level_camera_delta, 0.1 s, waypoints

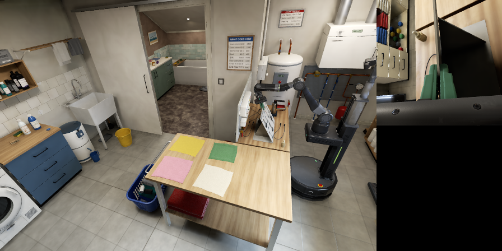R 678 1000 1669, 10 67 -74, -80 49 34, 3. Base. Camera 1252, -5 56 83, 100 9 0

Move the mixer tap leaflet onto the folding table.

R503480492500500501498 B500499500
